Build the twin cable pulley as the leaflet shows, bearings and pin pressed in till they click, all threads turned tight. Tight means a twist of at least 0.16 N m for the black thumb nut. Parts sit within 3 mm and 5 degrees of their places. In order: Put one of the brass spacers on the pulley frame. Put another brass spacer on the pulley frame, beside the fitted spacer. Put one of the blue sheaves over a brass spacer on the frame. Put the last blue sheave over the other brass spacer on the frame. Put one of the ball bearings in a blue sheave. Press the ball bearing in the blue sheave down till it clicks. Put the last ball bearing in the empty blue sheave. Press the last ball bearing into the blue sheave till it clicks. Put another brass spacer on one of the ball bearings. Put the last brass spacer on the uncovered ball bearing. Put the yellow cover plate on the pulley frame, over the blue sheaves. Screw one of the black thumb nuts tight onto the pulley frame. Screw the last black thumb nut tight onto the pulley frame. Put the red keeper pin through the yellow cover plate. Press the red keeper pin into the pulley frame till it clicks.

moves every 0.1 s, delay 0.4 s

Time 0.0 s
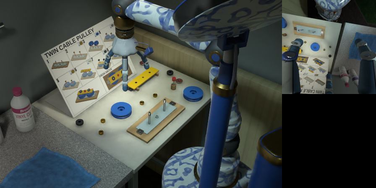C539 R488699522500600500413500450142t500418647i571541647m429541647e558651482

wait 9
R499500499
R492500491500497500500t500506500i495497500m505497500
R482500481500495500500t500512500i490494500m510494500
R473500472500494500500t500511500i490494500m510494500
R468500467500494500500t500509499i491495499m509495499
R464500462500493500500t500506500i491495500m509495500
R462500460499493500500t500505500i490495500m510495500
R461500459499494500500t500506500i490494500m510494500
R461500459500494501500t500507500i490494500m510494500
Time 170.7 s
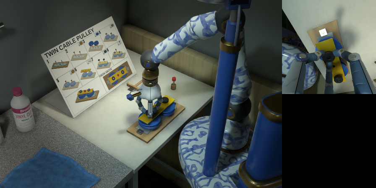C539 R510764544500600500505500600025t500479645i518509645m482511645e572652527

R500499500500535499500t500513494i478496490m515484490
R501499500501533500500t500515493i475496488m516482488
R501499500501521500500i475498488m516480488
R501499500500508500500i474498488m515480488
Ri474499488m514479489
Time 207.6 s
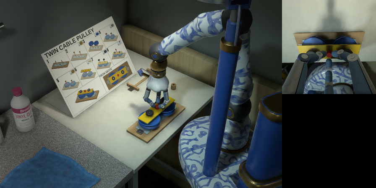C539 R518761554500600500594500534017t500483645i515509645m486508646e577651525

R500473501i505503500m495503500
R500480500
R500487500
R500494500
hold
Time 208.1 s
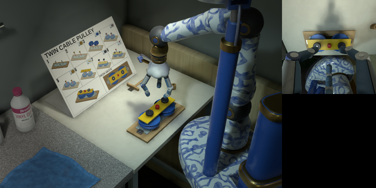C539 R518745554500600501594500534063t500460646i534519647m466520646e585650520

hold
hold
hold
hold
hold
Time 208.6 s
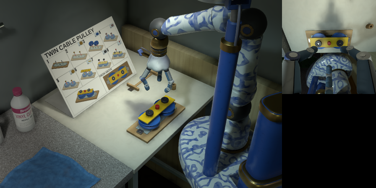C539 R518737554500600500594500534069t500457646i537521647m463522647e586650518

hold
hold
hold
hold
hold
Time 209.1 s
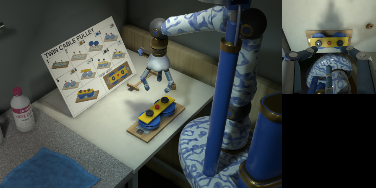C539 R518737554500600500594500534069t500457646i537521647m463522647e586650518

hold
hold
hold
hold
hold
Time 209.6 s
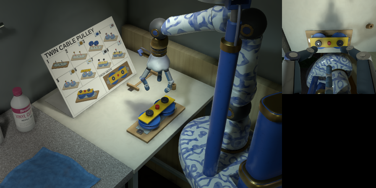C539 R518737554500600500594500534069t500457646i537521647m463522647e586650518

done
